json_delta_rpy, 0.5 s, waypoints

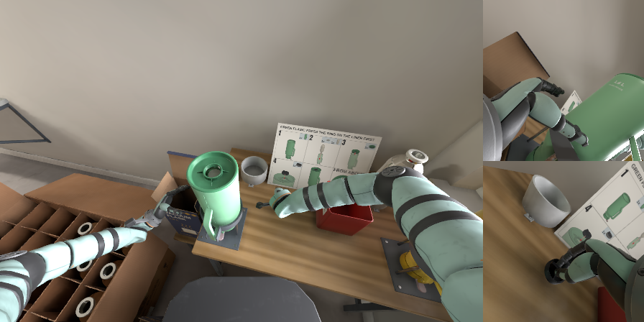R 473 -147 48, 1 0 -100, 97 -26 1, 1, tips 13 35 104, 17 49 105, 3 50 105. L 413 207 183, -4 -95 31, -100 3 -5, 81, tips 13 11 103, 17 -85 105, 3 -90 105. Base. Head 0 45. Camera 107 1 736, 66 0 -75, 0 -100 0

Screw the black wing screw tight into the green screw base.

{"right": {"position": {"x": -19.7, "y": 11.6, "z": 188.3}, "rotation": {"roll": 0.2, "pitch": 0.1, "yaw": 16.8}, "grip": 0.00, "thumb": {"thumb_x": 1.9, "thumb_y": 11.2, "thumb_z": -4.4}, "index": {"index_x": -0.3, "index_y": -7.4, "index_z": -2.7}, "middle": {"middle_x": 0.3, "middle_y": -3.8, "middle_z": -1.4}}, "left": {"position": {"x": -0.2, "y": 0.1, "z": -0.1}, "thumb": {"thumb_x": -0.1, "thumb_y": -0.8, "thumb_z": -0.2}, "index": {"index_x": 0.2, "index_y": -3.6, "index_z": -1.5}, "middle": {"middle_x": 0.0, "middle_y": -0.4, "middle_z": -0.2}}, "base": {"forward": 0.2, "left": 0.2, "turn_left": 0.0}}
